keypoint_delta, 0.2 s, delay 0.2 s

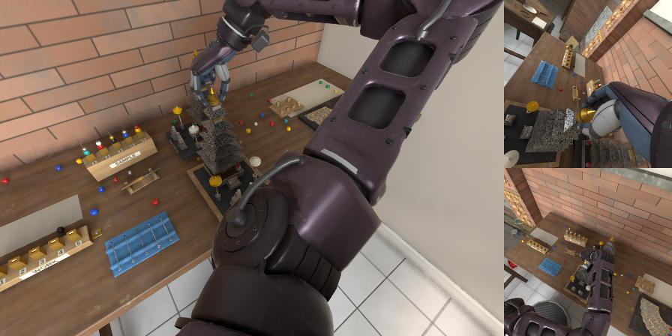R -84 269 433, 1 100 0, -99 1 -17, 18, tips 11 23 104, 20 55 106, 5 54 105, -8 34 51, -18 33 46. Base. Head -75 49. Camera 1328, 0 75 66, 100 0 0

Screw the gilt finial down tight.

R502499500478501480518500523t503507499i499494499m500496499r499501497l500501498 B500500500
